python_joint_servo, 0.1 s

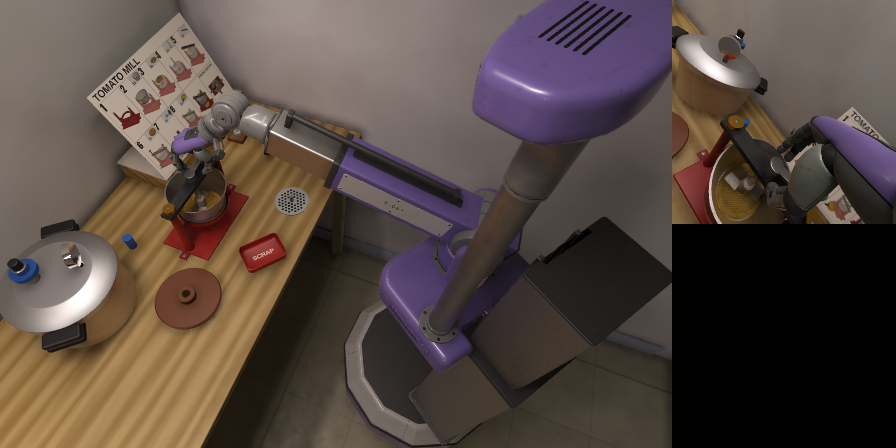R joints -37 105 129 12 -64 -18, 587 468 243, 6 7 -100, 59 80 9, 40, tips 15 19 122, 24 76 123, 6 73 124, -8 31 79, -18 32 71. Torso joints 599. Base. Camera -187 559 1069, 45 -31 -84, -55 -84 2
arm.servo_j([-0.643, 1.825, 0.129, 0.216, -1.115, -0.312])
arm.gripper.move(0.040)
arm.move_thumb(0.015, 0.019, 0.122)
arm.move_index(0.024, 0.076, 0.123)
arm.move_middle(0.006, 0.073, 0.124)
arm.move_ring(-0.008, 0.031, 0.079)
arm.move_little(-0.018, 0.032, 0.071)
torso.move(0.599)
base.move(0.000, 0.000, 0.000)

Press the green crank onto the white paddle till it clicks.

arm.servo_j([-0.709, 1.824, 0.152, -0.010, -1.163, -0.226])
arm.gripper.move(0.042)
arm.move_thumb(0.015, 0.018, 0.122)
arm.move_index(0.024, 0.077, 0.123)
arm.move_middle(0.006, 0.075, 0.123)
arm.move_ring(-0.008, 0.031, 0.078)
arm.move_little(-0.018, 0.032, 0.070)
